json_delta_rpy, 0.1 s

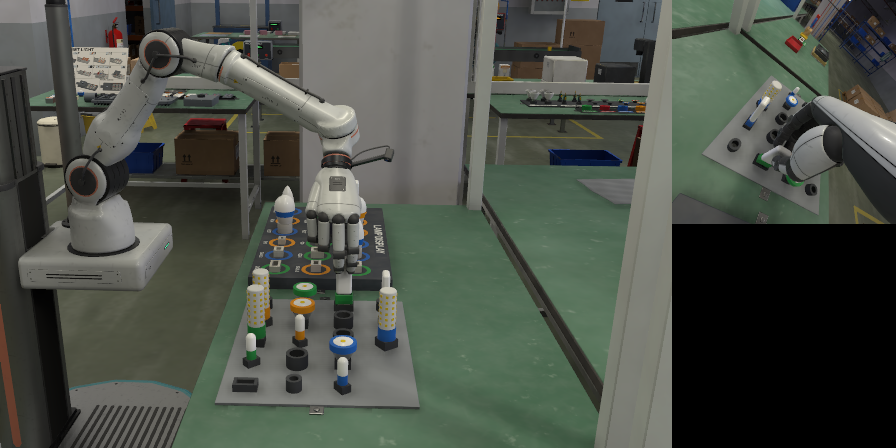R 660 -248 108, 0 0 -100, 1 -100 0, 13, tips 21 47 177, 34 81 178, 9 82 179, -14 57 94, -31 55 84. Base. Camera 678 -1632 662, -3 95 -32, 100 3 1

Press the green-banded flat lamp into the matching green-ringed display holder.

{"arm": {"position": {"x": 0.0, "y": 0.0, "z": 0.6}, "grip": 0.00, "thumb": {"thumb_x": 0.5, "thumb_y": 5.6, "thumb_z": -1.5}, "index": {"index_x": -0.5, "index_y": -3.0, "index_z": -1.0}, "middle": {"middle_x": 0.0, "middle_y": -2.5, "middle_z": -0.7}, "ring": {"ring_x": 0.0, "ring_y": 0.4, "ring_z": -2.8}, "little": {"little_x": 0.4, "little_y": 0.5, "little_z": -2.0}}}
